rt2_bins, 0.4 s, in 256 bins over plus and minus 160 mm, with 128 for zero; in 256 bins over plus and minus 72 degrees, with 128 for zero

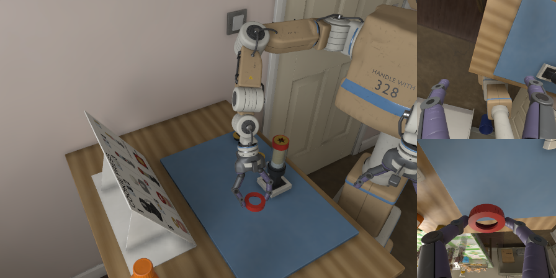R 506 -238 155, 23 37 -90, -85 52 -1, 57, tips 0 -37 146, 0 37 147. L 427 78 328, 0 0 -100, 0 -100 0, 126, tips 0 75 146, 0 -74 147. Base. Camera 1100 98 978, -57 -50 -65, -64 76 -2

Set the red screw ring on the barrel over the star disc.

0 81 118 177 128 128 155 169 128 128 128 128 128 128 128 128 128 128 128 128 0 128 128 128 128 128 128 128 128 128
